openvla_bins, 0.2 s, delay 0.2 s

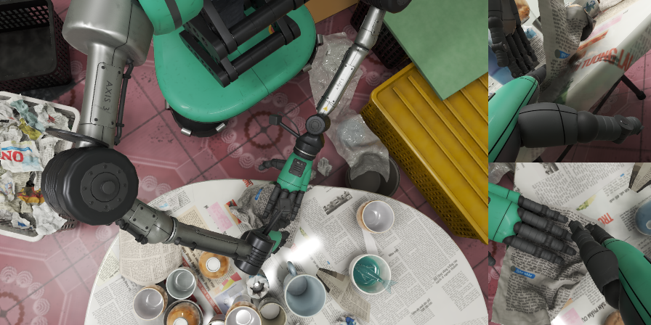R 21 135 908, -41 -33 85, 72 46 53, 29, tips 55 104 75, 27 143 97, 4 153 102, -18 145 98, -40 123 85. L 92 79 1025, -19 51 84, 35 -76 55, 96, tips 83 -8 103, 26 -141 100, 4 -151 104, -17 -142 100, -39 -123 85. Camera 1375, 0 -15 -99

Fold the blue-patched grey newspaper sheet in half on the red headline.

123 120 104 124 134 126 77 128 128 128 128 128 128 129 129 127 128 128 128 128 128 128 128 129 129 128 128 128 255 128 128 128 128 128 128 128 128 128 128 128 128 128 128 128
